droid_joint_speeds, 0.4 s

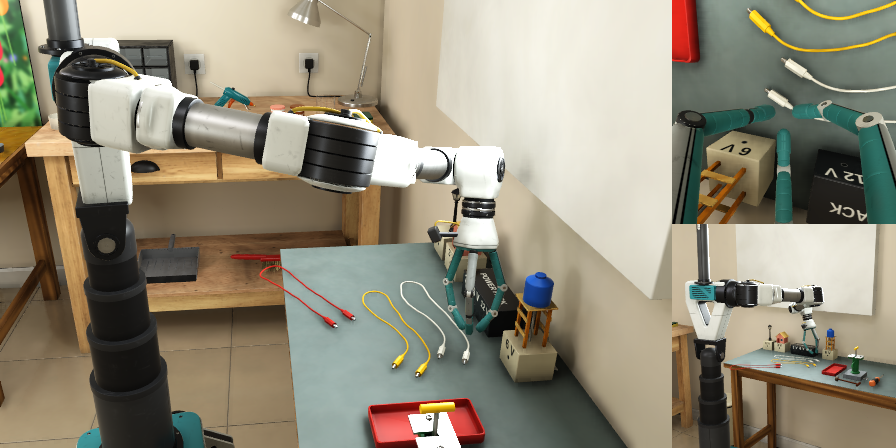R joints 87 39 -105 81 82 -88 -10, 632 -346 57, -11 -28 -95, 57 77 -29, 22, tips 0 -17 199, 15 8 200, -15 8 200. Torso joints 385. Camera 106 -1204 703, 27 87 -41, 96 -29 1

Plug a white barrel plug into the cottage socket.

[-0.12, 0.01, -0.01, -0.04, -0.07, 0.10, 0.01, 0.87, 0.000, 0.000, 0.000, 0.000, 0.000, 0.000, 0.000, 0.000, 0.000, 0.000]
